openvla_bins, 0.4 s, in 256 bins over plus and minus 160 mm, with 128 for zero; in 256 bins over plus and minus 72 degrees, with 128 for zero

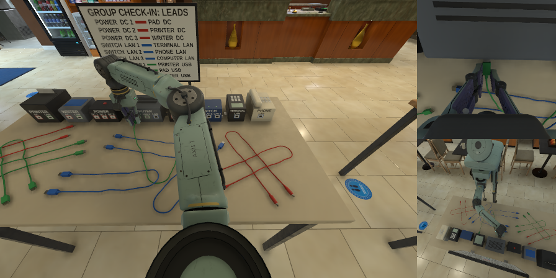R -349 -89 706, 0 68 74, 100 -2 2, 15. Base. Head 0 46. Camera 1294, 0 -70 -72

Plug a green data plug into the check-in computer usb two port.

128 123 133 128 128 128 0 128 128 128 128 128
